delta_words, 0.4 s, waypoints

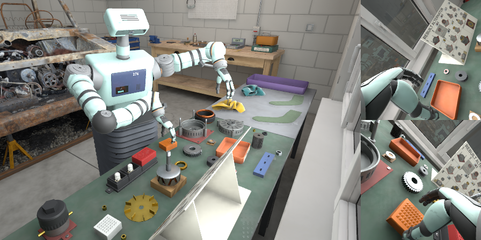R -55 552 944, 0 100 0, 68 0 -73, 67, tips 13 0 105, 18 78 106, 3 81 105. L 199 328 960, 0 100 0, -52 0 85, 63, tips 13 -1 105, 20 -77 106, 6 -77 106. Base. Camera 606, 1 43 90, 100 -1 0

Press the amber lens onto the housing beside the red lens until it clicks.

R down 32 tipaway 0 open 1t500499499i500501500m500499500 L right 0 tipaway 0 close 1t500500500i500500500m500500500 B500500500
